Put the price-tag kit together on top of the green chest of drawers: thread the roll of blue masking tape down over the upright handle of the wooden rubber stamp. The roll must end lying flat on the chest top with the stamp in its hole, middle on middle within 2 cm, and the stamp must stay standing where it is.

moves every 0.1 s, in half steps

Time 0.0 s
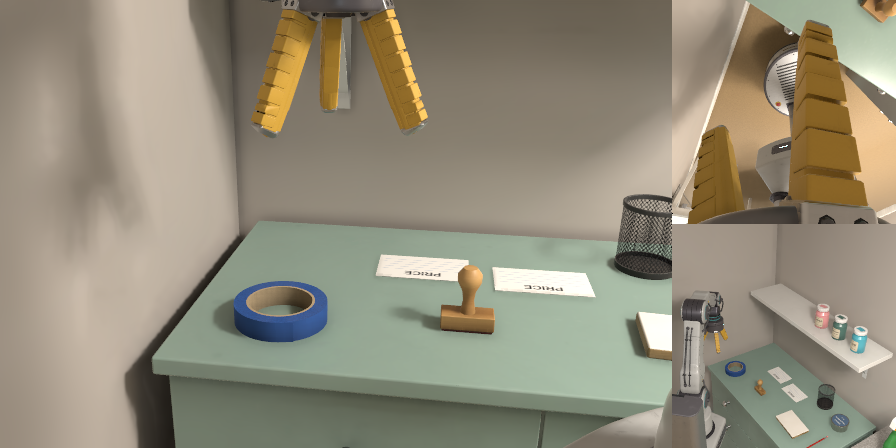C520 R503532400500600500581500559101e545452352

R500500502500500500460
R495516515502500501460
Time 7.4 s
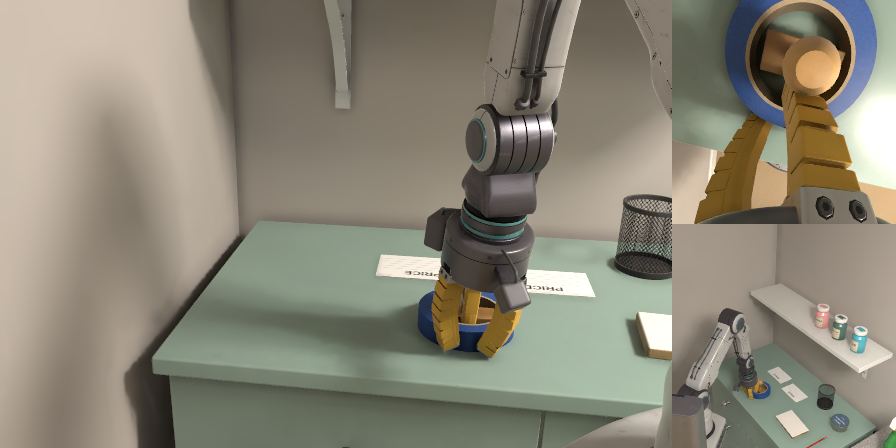C520 R540597424495598521593497536028e549474390

R502500500
hold
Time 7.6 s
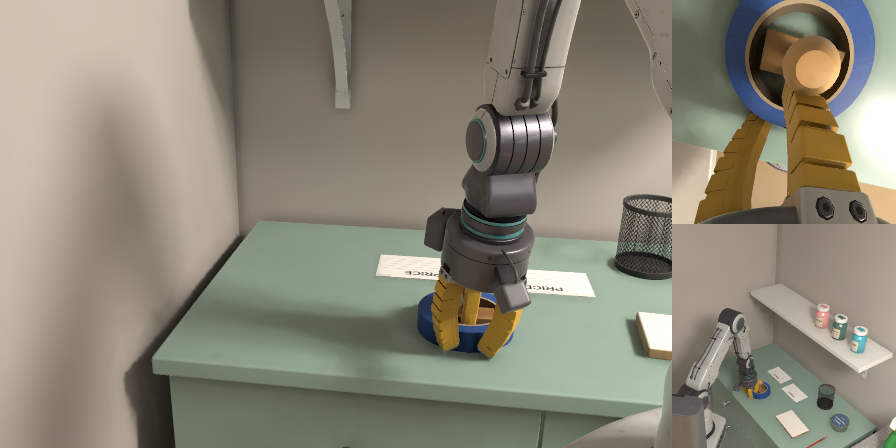C520 R540597424495598521593497536027e549474390

hold
hold
R500476500
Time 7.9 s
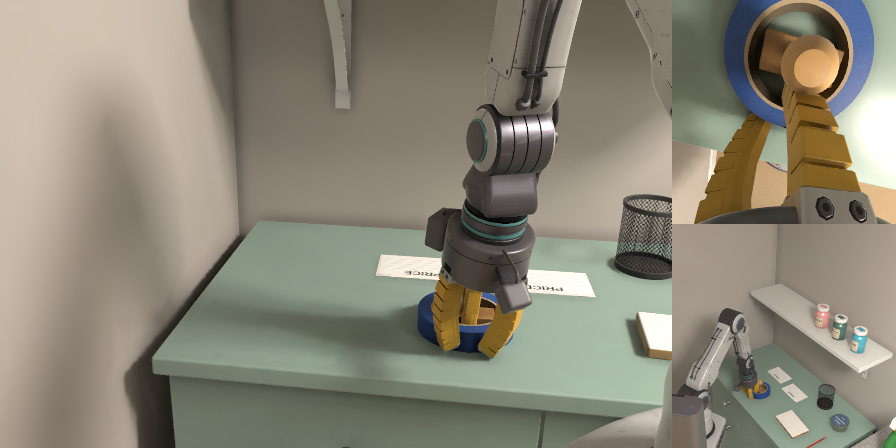C520 R541597424495598521593497536027e549474390

R500448498
R502422491
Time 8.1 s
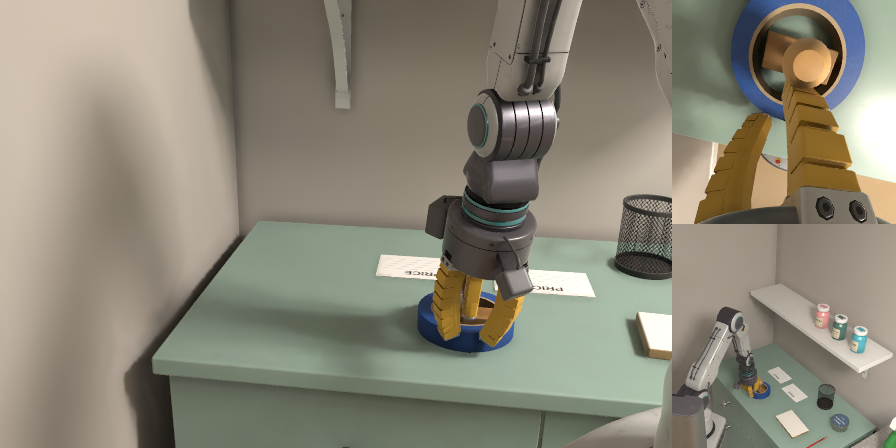C520 R540591424495598521593497536027e550470386

R505410485500500500540
R505404478500500500540
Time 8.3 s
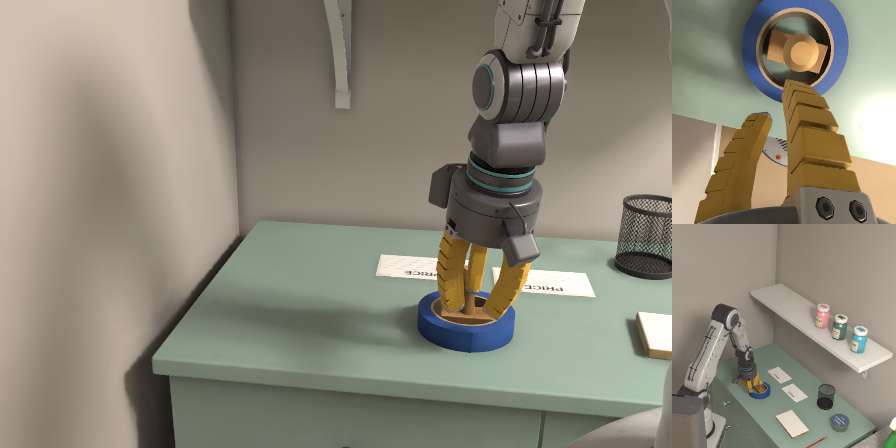C520 R541582423495597522593497536027e552464379

R506408474498500500540
R507422476498500500540
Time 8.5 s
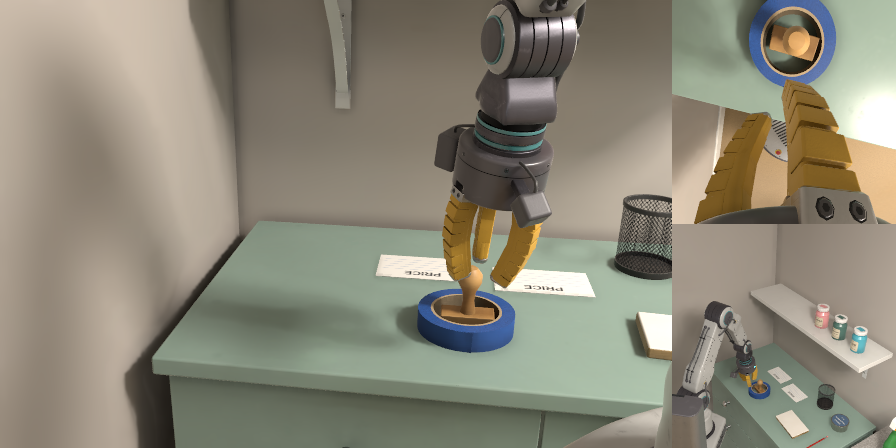C520 R541574420495597522593497536027e554457370

R506438482500500500540
R504466491500500500540
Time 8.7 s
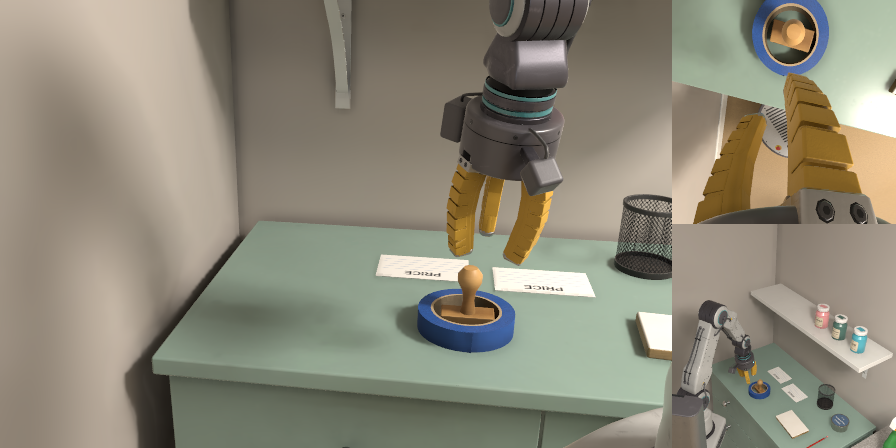C520 R542564417495597522593497536043e556454363

R501490498498500500540
R500500502498500500540
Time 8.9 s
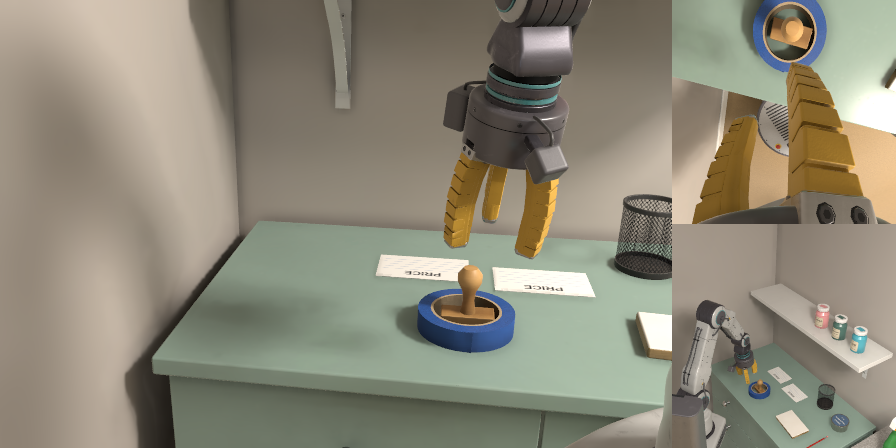C520 R542563417495598521593497536061e556453362

R499500502500500500540
hold
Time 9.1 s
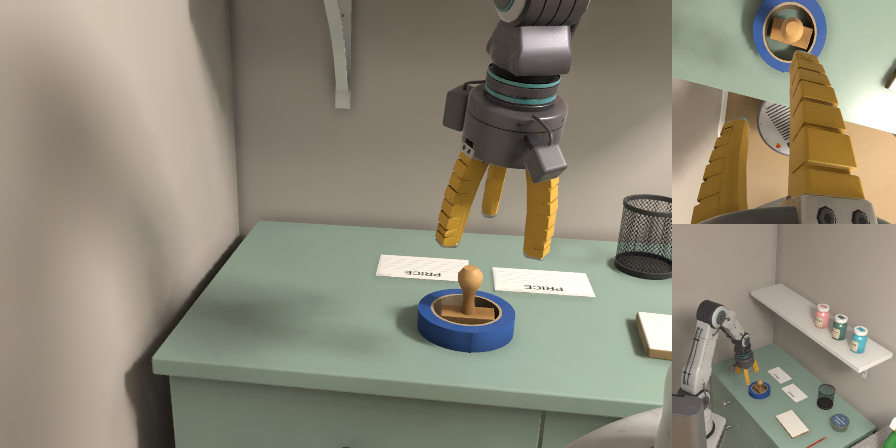C520 R542563417495598521593497536077e556453362

hold
hold
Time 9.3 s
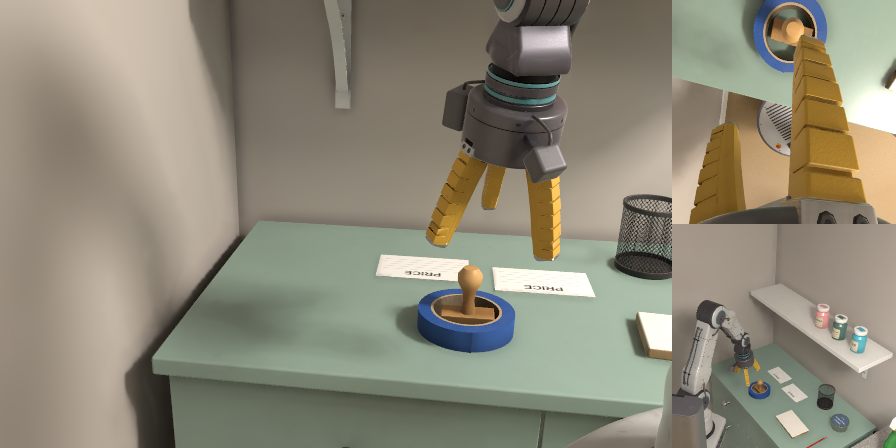C520 R542563417495598521593497536093e556453362

hold
hold
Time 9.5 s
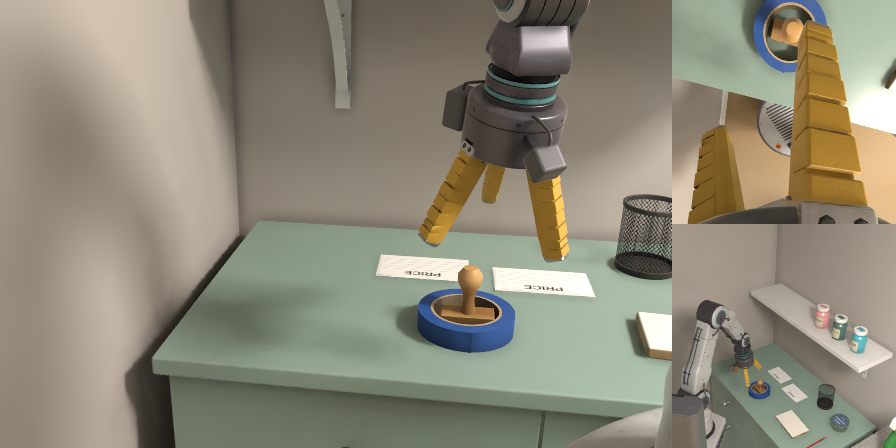C520 R542563417495598521593497536101e556453362

hold
hold
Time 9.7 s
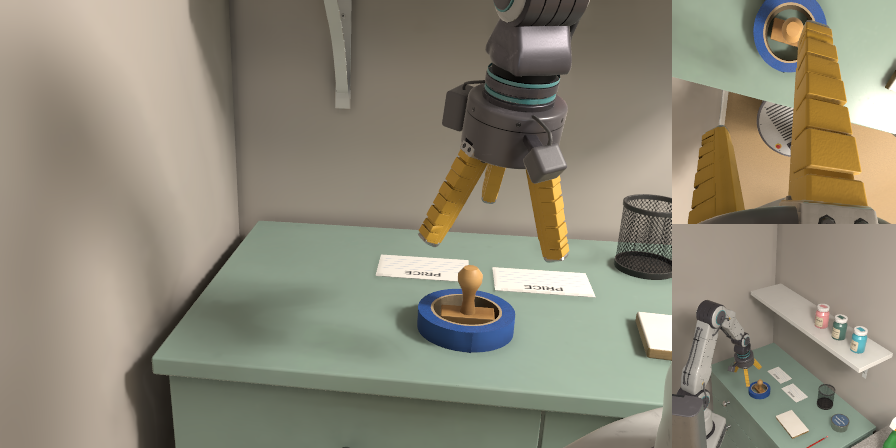C520 R542563417495598521593497536101e556453362

hold
hold
